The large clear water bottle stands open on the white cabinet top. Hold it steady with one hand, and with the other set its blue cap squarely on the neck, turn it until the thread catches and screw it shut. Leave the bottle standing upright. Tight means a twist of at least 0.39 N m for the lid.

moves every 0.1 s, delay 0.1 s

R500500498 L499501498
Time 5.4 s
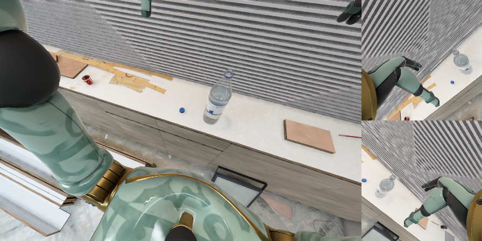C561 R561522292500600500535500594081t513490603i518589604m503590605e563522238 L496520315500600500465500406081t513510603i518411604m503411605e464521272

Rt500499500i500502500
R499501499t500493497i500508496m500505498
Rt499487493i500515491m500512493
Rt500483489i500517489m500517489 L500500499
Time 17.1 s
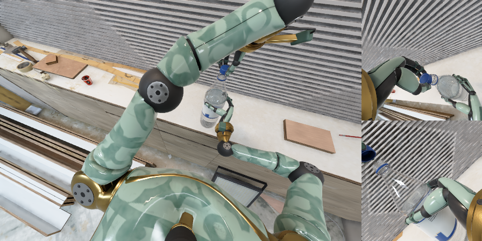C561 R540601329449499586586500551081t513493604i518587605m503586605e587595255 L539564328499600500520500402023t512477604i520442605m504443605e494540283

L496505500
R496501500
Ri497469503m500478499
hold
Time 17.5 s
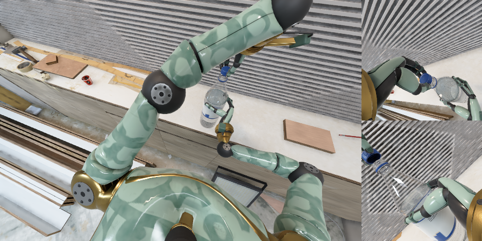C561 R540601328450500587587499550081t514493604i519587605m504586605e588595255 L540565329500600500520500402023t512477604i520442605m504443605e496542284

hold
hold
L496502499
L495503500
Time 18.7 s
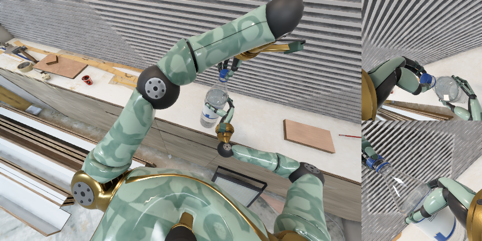C561 R541601328450500587587499550081t513493604i517588605m503586605e588595255 L540568330500600500520500402023t512478604i520442605m504443605e493541286

L497507499t505467485i497519494
L497507499
R498498500500500500500 L497500500
hold
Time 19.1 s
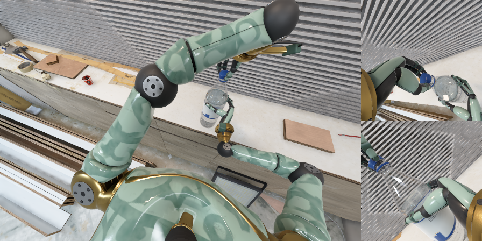C561 R541601329450500587587499550081t513493604i517588605m503586605e588595256 L540569330500600500520500402023t512477604i520442605m504442605e492541288

hold
hold
Rt503544499i500468503
hold
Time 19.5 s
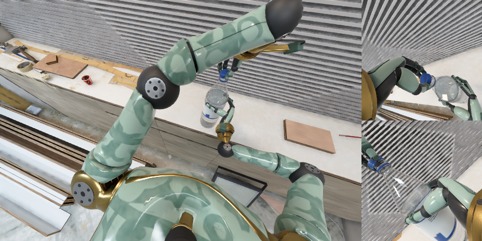C561 R541601328450499587587499550081t513493604i516588605m503586605e588595255 L540569330500600500520500402023t512477604i520442605m504442605e493542286

hold
L497500498t505468486
L498500497
hold
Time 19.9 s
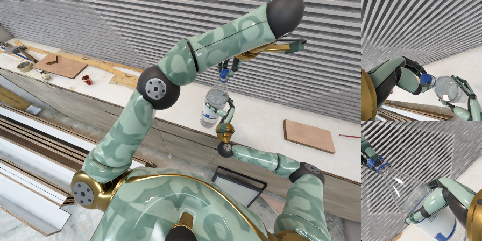C561 R541601328450499587587499550081t512493604i517588605m503586605e588595255 L540568329500600500520500402023t512477604i520442605m504443605e493541286

L498502497t504469487m501516493
L498503497
L497505497
L496506497t503469487i498518494m500514494
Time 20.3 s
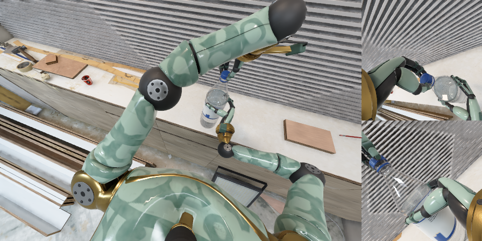C561 R541601328450499587587499550081t512493604i516588605m503586605e588595254 L541569329500600500520500402023t513478604i520442605m506443605e494542285

Rt502544499m501477499 L496506498t503471489i498516495m499513495
R498498499 L497501498
hold
hold
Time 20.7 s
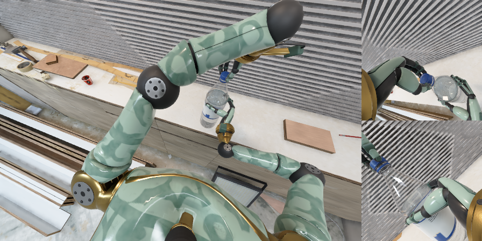C561 R541601328450499587587499550081t511493604i516588605m502586606e588595255 L540570329500600500520500402023t513478604i520443605m505443605e493542286

hold
hold
hold
R498499499 L497501498500510500500
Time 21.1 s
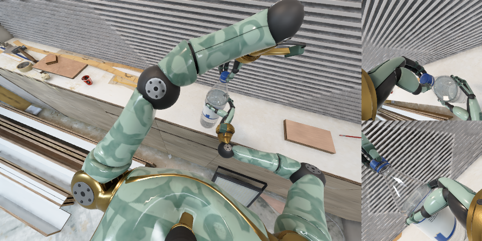C561 R541601327450499587587499550081t511493604i516588605m502586606e589595254 L541570329500600500520500402023t513478604i520443605m505443605e493542285

R498501499 L497501498500520500500
R498502499 L496501498500530500500t503470487i497517494m500513494
R498502499 L497501498499538499500
R498502500 L497501499499541499500
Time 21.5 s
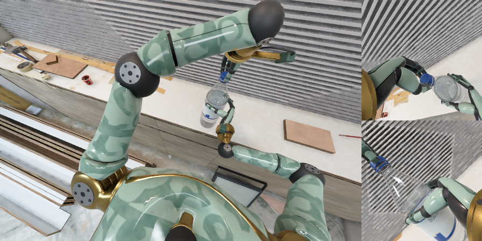C561 R541601328450499587587499550081t512493604i517588605m503585606e588595255 L540570329500600501484501401023t513478604i520442605m505443605e484539290

L497501499500541500500t504467485i498519493m500515493
L498500499500541500500t504465484i498521493m500517493
L498500499500540500500t504465483i497521492m500518492
L498500499500534500500i497521492
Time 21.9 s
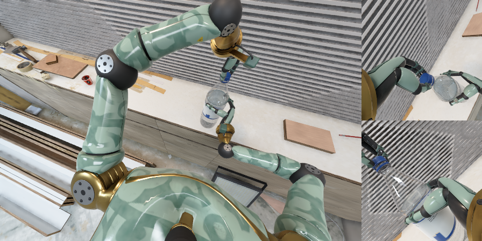C561 R541601328450499587587499550081t513493604i517587605m503585606e589595255 L541570329500600500429500429023t513478604i520442605m505442605e472542298

L498500498500526500500t504466484m499517493
L497500498500515500500i498520493
hold
Rt500544499i500469502 Lt504468485i497519493m500516493
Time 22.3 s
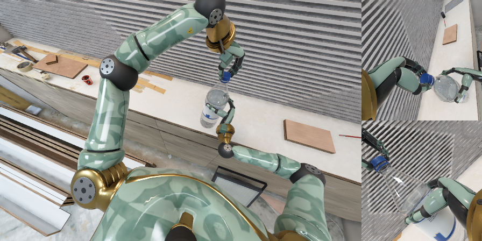C561 R541601328450499587587499550081t513493604i517587605m503585606e589595254 L541570329500600501410501456023t512478604i520442605m505442605e471546301

hold
Lt503475491i498514496m500512496
Lt501491498i499505499m499504499
R498502499 L498500498499499500500t500501500i500499500m499499500
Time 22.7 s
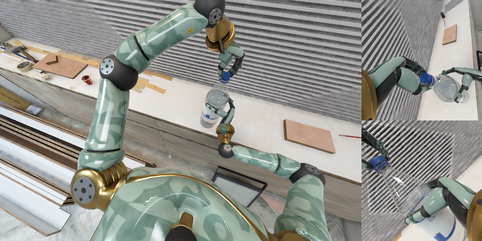C561 R541601328450499587587499550081t513493604i518587605m503585606e589595254 L540570329500600501410501456024t512478604i520442605m506442605e471547301

L498500498499498500500t500502500i500498500m499498500
R498503500 L498500499500496500500t500503500i500497500m500497500
L498500499500485500500t500503500i500496500m500496500
L498501499500472500500t501507500i500493500m500493500
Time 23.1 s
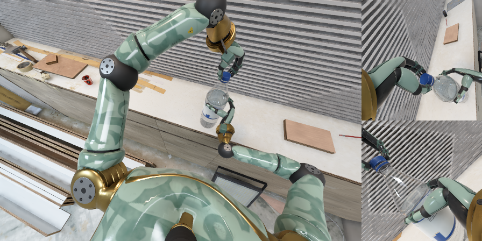C561 R541601328450499587587499550081t514493604i518587605m504585606e589595255 L541570329500600500413500450030t512481604i520439605m505439605e471546301

L498501499500460501500t501505500i500496500m500496500
L498500499500451500500i500499500m500499500
L498500499500447500500
Rt498544499 L498500499500448500500
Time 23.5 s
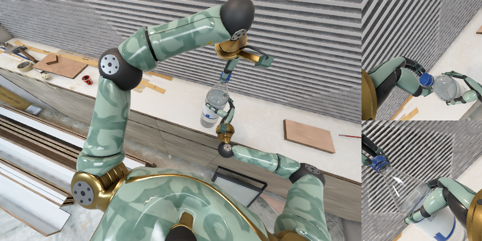C561 R541601328450499587587499550081t514493604i519587605m504585606e589595255 L541570329500600500461500408039t513486604i520434605m505435605e476540296

L498500499501456500500
L497500500501466500500
L497501499500481500500
hold
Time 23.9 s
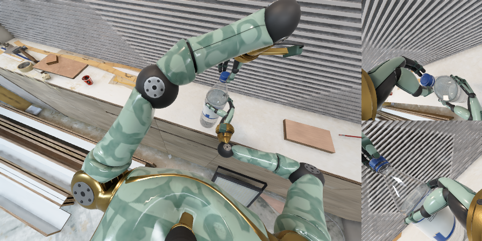C561 R541601328450499587587499550081t514493604i519587605m504585606e588595255 L540570329500600500520500402039t513486604i520435605m505435605e493541287

L496501499
hold
hold
hold
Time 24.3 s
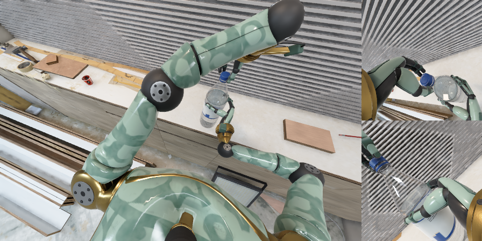C561 R541601328450499587587499550081t514493604i519587605m504585606e588595255 L540570329500600500522500402039t513486604i520435605m505435605e495543286

L496501498
R498502499 L495502498
hold
hold
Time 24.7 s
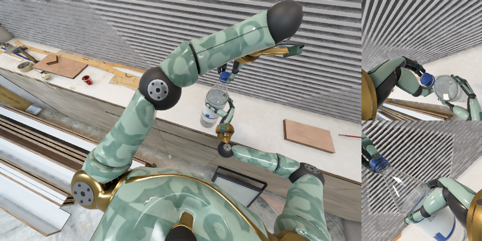C561 R541601328450499587587499550081t514493604i519587605m504585606e588595255 L540570329499600500522500402039t513486604i520435605m505435605e494542286

hold
Rt497544499m500477498 L498500500t500493500i500507500m500507500
L499500501t500496500i500503500m500502500
Lt501483497i499508499m500507498
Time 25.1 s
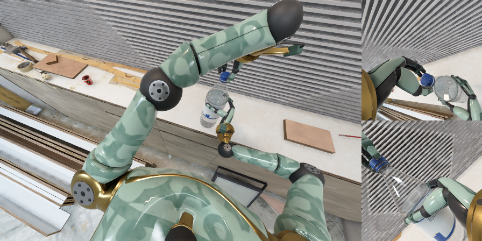C561 R541601328450499587587499550081t514493604i519587605m504585606e588595255 L540570330500600500522500402033t513484604i520438605m505439605e494542286

Lt500501500i500505500m500505500
L497501499500501499500t500502500
R498502499 L496500499500502499500t501493499i500502500m500501500
L497501499500506500500t502475493i499508498m500506497
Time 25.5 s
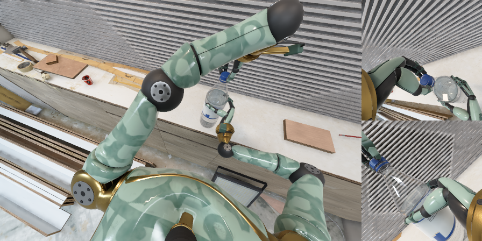C561 R541601328450499587587499550081t514493604i518587605m504585606e588595255 L541570330500600500521500402028t513483604i520443605m505443605e495543286

L497501499500512500500t504463485i498515495m500513494
L497500499500521500500t504462482i498517494m500515493
L497500500500530499500t504462482i497519493m499517493
L497500500500534499500m499518492
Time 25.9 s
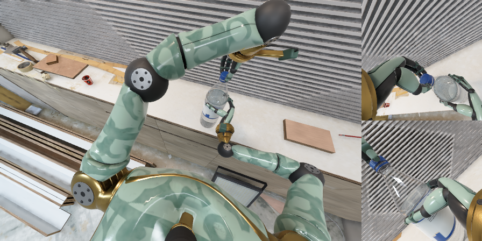C561 R541601328450499587587499550081t514493604i518587605m504585606e588595255 L541570330499600500502500400023t513479604i520443605m505443605e488540289

L497500500500535500500
L498500500500535500500t504463482
L498500499500535499500t503464483i499519493m501516493
L498500499500535499500t502465484i499518494
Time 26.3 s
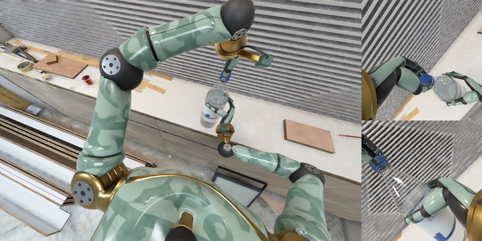C561 R541601328450499587587499550081t514493604i519587605m504585606e589595255 L541570330500600500447500415023t514479604i519443605m504444605e476540296

L498500500500535500500t502466485m501515494
L498500500500530500500t502467486i498517495
L498500499500522499500t501468487i498516495m499514494
L498500499500512500500t501470488i498515495
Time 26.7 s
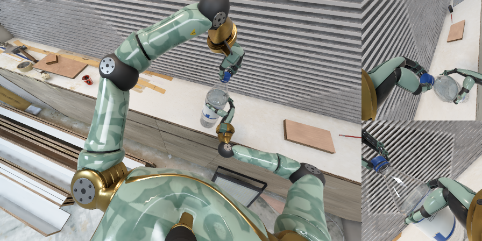C561 R541601328450499587587499550081t514493604i518587605m504585606e589595255 L541570330500600500414500449023t514479604i521443605m506443605e472545301

L498500499500504500500t501472489i497514495m499513495
Lt501473490m500512495
Lt501474491i497513496
Lt500480494i498510497m500509497
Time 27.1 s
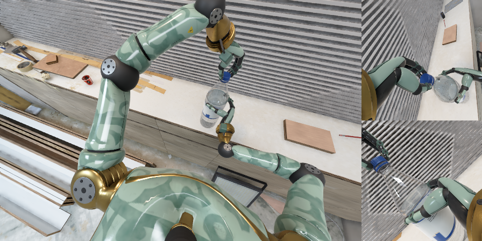C561 R541601328450499587587499550081t513493604i518586605m504585606e589595255 L541570329500600500410501456023t514479604i520443605m505443605e472547302

Lt500493498i500504499m500503499
L497500499500499500500t500501500i501499500m500499500
Rt496544499m501477498 Lt500502500i500498500m500498500
L498500499500496500500t500502500i500497500m500497500
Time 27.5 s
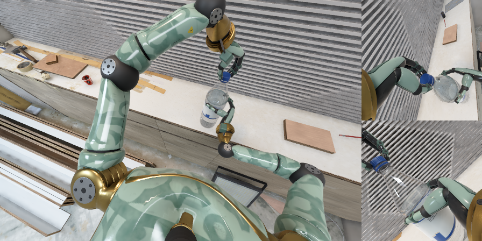C561 R541601328450499587587499550081t513493604i518586605m504585606e589595255 L541570329500600500411500455027t514481604i521441605m505442605e471546301

L498500499500485500500t500503500i500496500m500496500
L498500499500472500500t499507500i500494500m500494500
L499500498500460500500t499505500i500496500m500496500
L499500498499451500500t499502500
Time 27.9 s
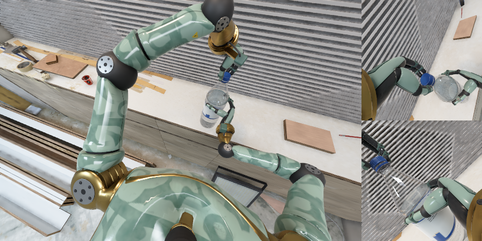C561 R541601328450499587587500550081t513493604i519586605m505585606e589595255 L541570330500600500429500430037t513485605i521436605m505437605e472544300

L499500499500447500500
L499500499500448500500
L498500499500455500500
L498500499501466500500m501500500
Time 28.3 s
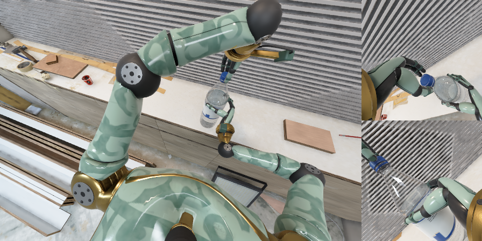C561 R541601328450499587587500550081t513493604i519586605m505585606e589595255 L541570330500600500498500400038t513486604i521435605m505436605e485539291

L498501498501482500500i499500500
L497501498500494500500
hold
hold
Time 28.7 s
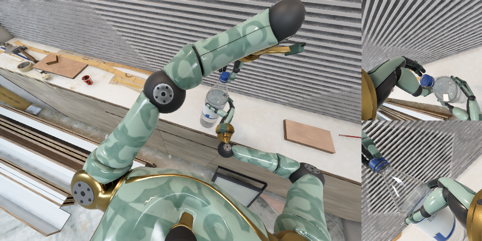C561 R541601328450499587587500550081t513493604i519586605m505585606e589595255 L541570330500600500523500403038t513486604i520435605m506436605e496543285

L496502498t500496500i500504500m500504500
L496503498t500492500i500509500m500508500
L497502499500501500500t501490498i500505499m499505499
L497501499t500501500i500503500m500502500
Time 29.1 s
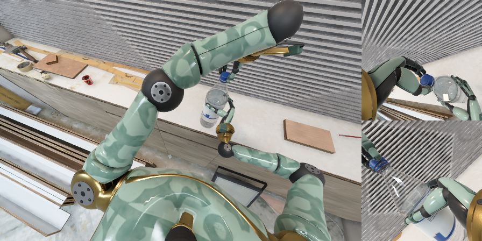C561 R541601328450499587587500550081t513493604i519586605m505585606e589595255 L541570330500600500522500403029t513482605i520440606m506441605e495543285

L497501499500501500500t500496500i500502500m500502500
L497501499500502499500t502481495i499510498m500509497
L497501499500506499500t503466488i498516495m499515494
L497500499500512500500t504462482i498518493m499517492
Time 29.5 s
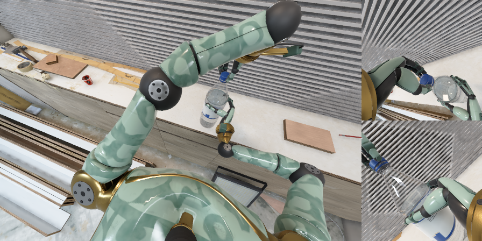C561 R541601328450499587587500550081t513493604i519586605m505585606e589595255 L541570330500600500519500402025t513481604i520443605m505443605e494542286

L497500499500522500500t504463483
L496500500500530500500t504463482i498519493m500518492
L496500500500534499500
Rt497544499 L497500500500535499500m499518492
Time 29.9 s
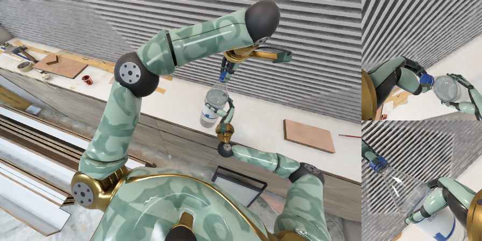C561 R541601328450499587587500550081t513493604i519586605m505585606e588595255 L540570330500600500483500401023t513479604i521444605m506444605e484539291

L498500499500535500500t503465484i497518494
L498500499500535500500t503467486i497517494m497516493
L498500499500535499500t502470488i497516495m498515494
L498500500500534499500t502472489i496515495m499514494
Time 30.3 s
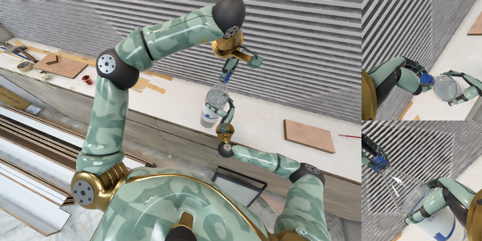C561 R541601328450499587587500550081t513493604i519586605m505585606e589595255 L541570329500600500436500423023t513479604i522444605m505443605e474541298

L498500500500529500500t502474491i497514496m500513495
L497500499500523500500t501475491
L498500499500513500500
Lt501476491m499512495
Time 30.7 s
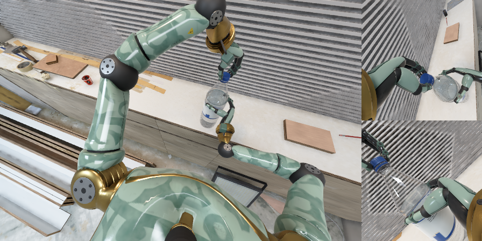C561 R541601328450499587587500550081t513493604i519586605m505585606e589595255 L541570329500600500411500454024t514479604i521443605m506443605e471546301

Lt501474491m499513495
hold
Lt501480494i497511497m500510497
Lt500493498i499504499m500503499
